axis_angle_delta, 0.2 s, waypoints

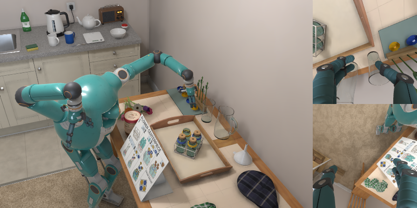R 283 -428 505, 0 0 -100, 0 100 0, 126, tips 0 -75 146, 12 74 147, -12 74 147. L 509 454 193, 21 15 -97, -38 92 5, 48, tips 0 33 146, 12 -32 146, -12 -32 147. Base. Camera 1044 -1218 1454, -35 72 -59, 89 46 2

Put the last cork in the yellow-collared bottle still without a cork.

right position: 0.0 0.0 0.0; rotation: -0.96 0.28 0.04 0.1
left position: -2.5 4.7 0.1; rotation: 0.00 -0.16 0.99 4.6; gripper: 4.8; thumb: 0.0 0.0 0.0; index: 0.0 0.0 0.0; middle: 0.0 0.0 0.0
